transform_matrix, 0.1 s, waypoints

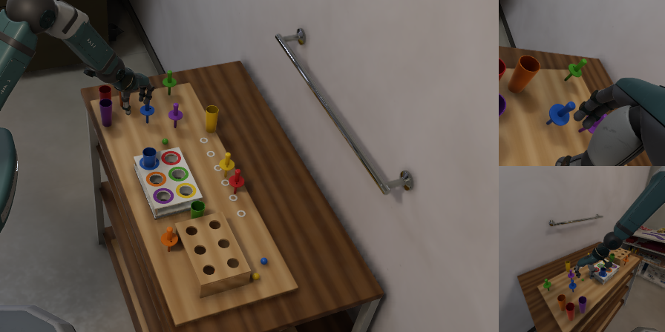R 417 462 945, 0 0 -100, 63 78 0, 50, tips 15 14 125, 24 79 126, 6 79 125. Base. Camera 488 -1052 2302, 13 68 -72, 99 -7 10
matrix: -0.777 0.630 0.000 0.417 0.630 0.777 -0.004 0.462 -0.003 -0.003 -1.000 0.945; gripper: 0.050; thumb: 0.015 0.014 0.125; index: 0.024 0.079 0.126; middle: 0.006 0.079 0.125
base: 0.000 0.000 0.000

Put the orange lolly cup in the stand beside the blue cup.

matrix: -0.851 0.526 -0.003 0.390 0.526 0.851 -0.003 0.559 0.001 -0.004 -1.000 0.939; index: 0.024 0.079 0.125
